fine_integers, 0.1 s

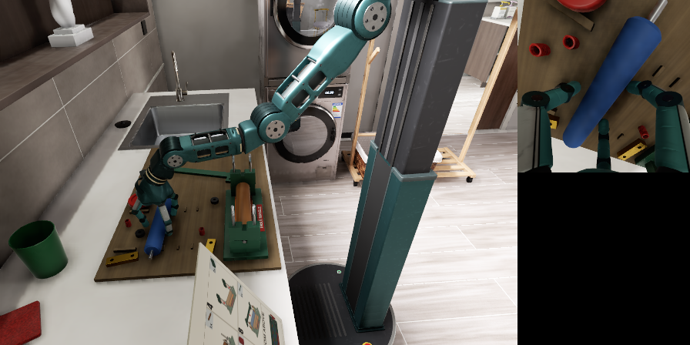R 637 104 41, 0 1 -100, -100 3 0, 80, tips 0 -48 153, 41 24 153, -42 24 153. Base. Camera 409 816 672, -7 -83 -56, -100 10 -2
63674,10433,4088,-21869,22489,79,7957,0,-4824,15306,4149,2396,15294,-4166,2405,15269,0,0,0

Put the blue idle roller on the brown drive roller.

63579,10430,3649,-21858,22473,53,8039,0,-4866,15323,4258,2408,15241,-4221,2413,15285,1,0,-1
